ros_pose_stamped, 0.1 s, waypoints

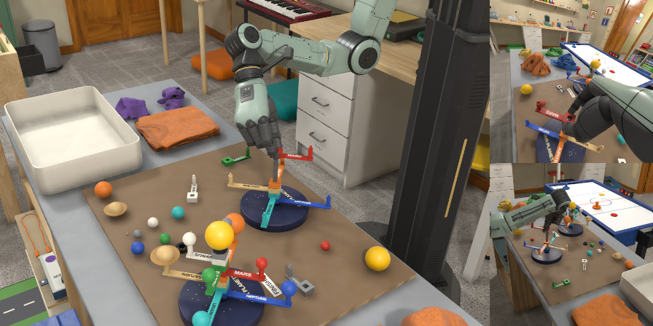R 466 285 951, -37 15 -92, 40 91 -1, 9, tips 20 37 148, 21 76 149, 9 54 76, -13 51 68. Base. Camera 691 1274 1543, -13 -84 -53, -99 16 0
pose: {position: {x: 0.4660, y: 0.2846, z: 0.9506}, orientation: {x: -0.203, y: -0.958, z: -0.036, w: 0.199}}
gripper: {position: 0.0085}
thumb: {thumb_x: 0.0196, thumb_y: 0.0373, thumb_z: 0.1483}
index: {index_x: 0.0207, index_y: 0.0762, index_z: 0.1495}
middle: {middle_x: 0.0085, middle_y: 0.0537, middle_z: 0.0761}
ring: {ring_x: -0.0135, ring_y: 0.0514, ring_z: 0.0676}
base: {forward: 0.0000, left: 0.0000, turn_left: 0.000}

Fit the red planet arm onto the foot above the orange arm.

pose: {position: {x: 0.4660, y: 0.2846, z: 0.9206}, orientation: {x: -0.208, y: -0.958, z: -0.037, w: 0.193}}
gripper: {position: 0.0000}
thumb: {thumb_x: 0.0215, thumb_y: 0.0578, thumb_z: 0.1410}
index: {index_x: 0.0237, index_y: 0.0570, index_z: 0.1433}
middle: {middle_x: 0.0085, middle_y: 0.0529, middle_z: 0.0766}
ring: {ring_x: -0.0134, ring_y: 0.0505, ring_z: 0.0681}
base: {forward: 0.0004, left: 0.0000, turn_left: -0.001}
